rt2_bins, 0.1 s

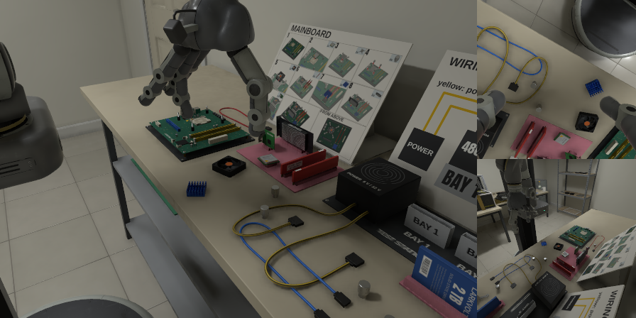R 386 -272 223, -2 2 -100, -46 89 2, 109, tips 0 -71 176, 30 124 158, 0 61 178, -30 124 158. Camera 143 -760 434, 44 76 -47, 86 -51 -2

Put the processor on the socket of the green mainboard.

0 144 139 120 128 128 148 100 128 130 128 128 128 128 128 125 128 128 128 128
